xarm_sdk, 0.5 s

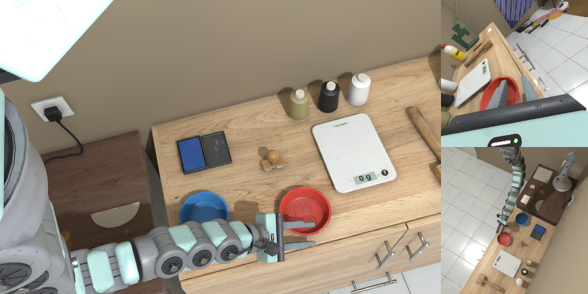R 520 98 57, 83 2 -55, -22 -91 -36, 34. Base. Camera 342 -214 1156, 2 49 -87, 97 -22 -11
arm.set_servo_cartesian([519.6, 97.5, 56.6, -146.7, -48.8, -39.8])
arm.set_gripper_position(265)
base.move(0.0, 0.0, 0.0)

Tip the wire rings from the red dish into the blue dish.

arm.set_servo_cartesian([522.1, 105.2, 31.7, -146.7, -48.7, -39.3])
arm.set_gripper_position(188)
base.move(0.0, 0.1, 0.0)
